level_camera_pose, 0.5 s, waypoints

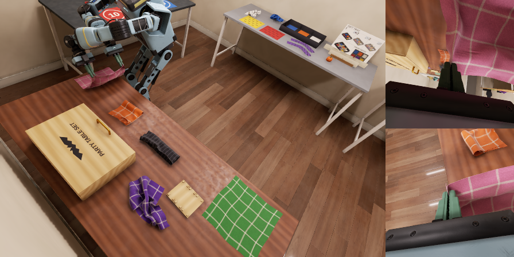R -317 876 1194, 54 68 -50, -67 0 -74, 2. L -452 873 1041, 54 68 -49, 67 0 74, 2. Base. Camera 1005, 15 76 63, 98 -19 0
R421719548554568450433500426002 L387718510554568451567500574002 B500500500

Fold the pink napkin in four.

R422722547554568450433500426001 L388721509554568451567500574000
